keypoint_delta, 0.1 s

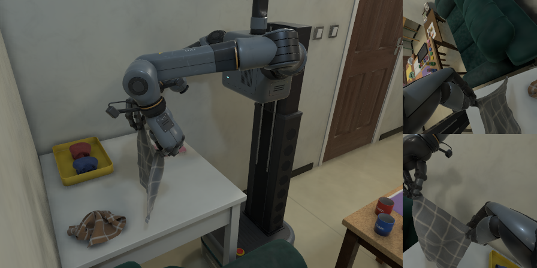R -201 411 863, -6 92 -38, -74 -30 -60, 0, tips 14 44 123, 24 50 125, 6 52 127, -13 48 121. L -104 406 690, -15 82 54, -73 -47 50, 0, tips 14 -43 123, 24 -50 125, 6 -50 126, -13 -48 121. Base. Camera 1477, 0 46 89, 100 0 0

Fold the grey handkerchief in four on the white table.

R500500500504501503497498498t508536480i498477488m500484491r500500500 L509503497482493501485494506t509463479i498524487m500514492r500500500 B500500500
